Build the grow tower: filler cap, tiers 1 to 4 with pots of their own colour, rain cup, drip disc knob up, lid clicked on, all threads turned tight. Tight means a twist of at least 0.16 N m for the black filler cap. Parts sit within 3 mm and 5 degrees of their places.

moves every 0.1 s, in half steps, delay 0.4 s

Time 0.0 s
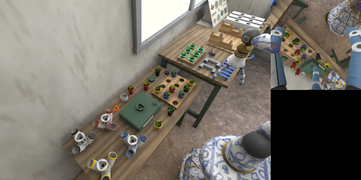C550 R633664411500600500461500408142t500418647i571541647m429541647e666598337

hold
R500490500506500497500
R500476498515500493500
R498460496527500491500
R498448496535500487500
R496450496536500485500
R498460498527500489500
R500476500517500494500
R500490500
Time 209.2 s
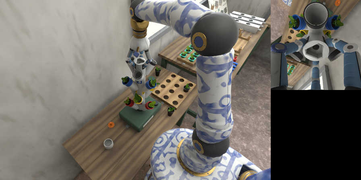C550 R504624400499600500425500566048t500469646i527516646m472516646e543548330

Rt500499500i501501500m499501500
Rt500499500i501501500m499501500
Rt500498500i502501500m499501500
Rt500495500i505503500m496503500
Rt500492500i506503500m494504500
Rt500494500m495503500
Ri503501500
hold
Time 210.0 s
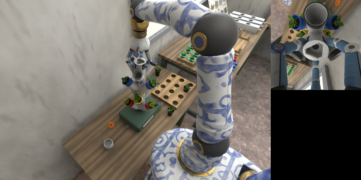C550 R504624400499600500425499566054t500465646i530518646m469517646e543548330

hold
R502482500
R504464498
R514456497500496500500t500504500i495497500m505497500
R530460499498492500500t500501500i500500501m501500500
R563472496496482500500t500505499i494497499m506497499
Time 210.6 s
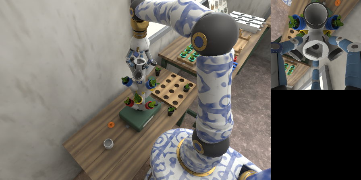C550 R504624400499600500425500566067t500458646i536521646m464521646e543548330

R595482493494474499500t500499500i502501500m498501500
R615492491494468499500
R621500492494466499500
R619516493494466499500
R615534493492466499500
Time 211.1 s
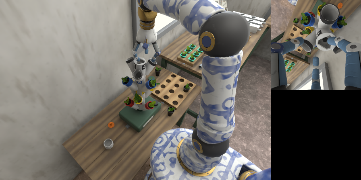C550 R517614399499600498417501556059t500462646i532519646m468519646e548546325

R599564494492466499500
R579588496494466499500
R553608497494464499500
R530616499494464501500
R514622499494466501500
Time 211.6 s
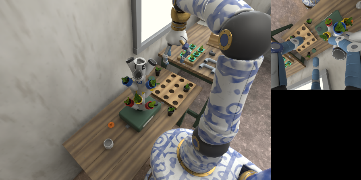C550 R548621396500600492404502527065t500459646i535520646m464520646e555544322

R506622501494466501500
R500622500496466504500
R500624500496466504500e507538573
R500622500496466504500
R500622500493466505500
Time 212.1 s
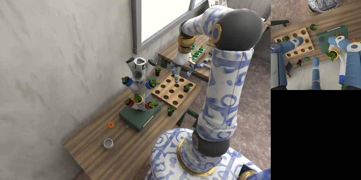C550 R556650396501599486400501498065t500459646i535520646m464520646e556547331

R498622502493466505500
R498622502495468506500
R498618502495468506500
R500612502495470506500
R500588500497476506500
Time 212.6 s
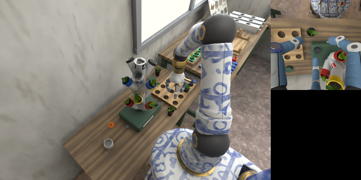C550 R556684395502598480406495466066t500459646i535520646m464520646e557559352

R500558500500484504500
R500528500
hold
R500498500500500500500
hold
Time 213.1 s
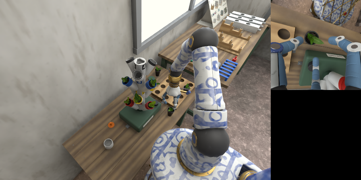C550 R556712395503597476419488443066t500459646i535520646m464520646e559579371

hold
R502520500
R504540500t500502500i498499500m502499500
R502550500i497498500m503499500
R502550500t500505499i493496499m507496499
R500546500t500500501i499500500m501500500
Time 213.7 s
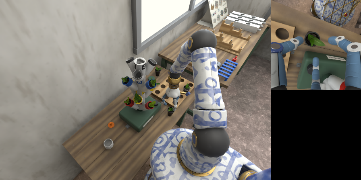C550 R556714396503597476420488441066t500459646i535520646m464520646e559582373

R500536502t500504500i496498500m504497500
R500520500t500499501i502501501m498501501
hold
R500500500
Rt500503500i497498500m503498500
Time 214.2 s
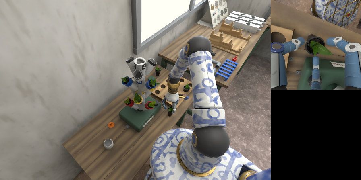C550 R557727396503597476420488441057t500463646i531518646m469518646e559592378

Rt500506500i496497500m505497500
Ri496497500
Rt500506500i496497500m504497500
Rt500506500i495498500m504497500
Rt500506500i495498500m505498500
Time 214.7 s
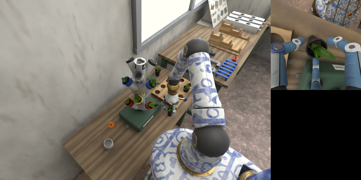C550 R557729396503597476420488441056t500464647i531518647m469518647e559594379

Rt500503500i498499500m505498500
Rt500503498i496497498m504498498
Rt500506497i491494496m508495496
hold
Rt500507498i491495497m509495497
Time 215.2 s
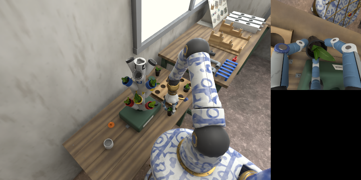C550 R557729396503597476420488441043t500472647i526515647m474515647e559594379

Rt500508498i490495497
Rt500509497i489494496m511494496
hold
hold
R500480500
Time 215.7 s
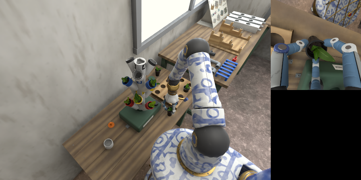C550 R557729396503597476420488441041t500472646i525514646m475514646e559594379

R500458500
R500442498
R502434500500504500500
R504424500500514496500e491442467
R504414498501526492500
R504400498501536488500
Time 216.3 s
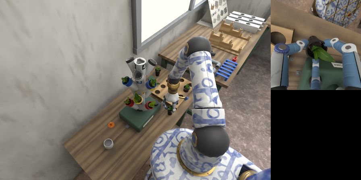C550 R557725396503597476420488441040t500473646i525514646m475514646e559590377

R510392499501540486500
R510386499501542486500
R510386499501542488500
R510384499501542488500
R512384499501542486500
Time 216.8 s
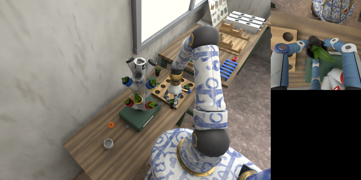C550 R557703396504597477410493456040t500473646i525514646m475514646e557573367

R510388499501540486500
R508398501501538488500
R508420501501530492500
R506446501501520494500
R502474500498510496500
